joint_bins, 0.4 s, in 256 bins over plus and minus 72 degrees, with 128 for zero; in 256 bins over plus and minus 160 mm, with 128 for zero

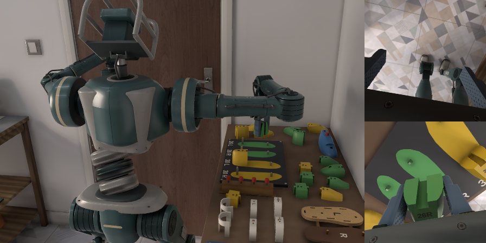R joints 77 92 -78 111 -90 89 -36, 351 -460 124, 1 0 -100, -83 56 -1, 49. L joints 87 43 -67 92 88 -111 49, 491 229 228, 0 0 -100, 0 -100 0, 110. Torso joints 339. Base. Camera -1069 -447 716, 91 21 -36, 21 -98 -4

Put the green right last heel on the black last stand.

129 117 122 136 124 125 97 84 126 128 128 129 127 129 128 255 133 128 128 128
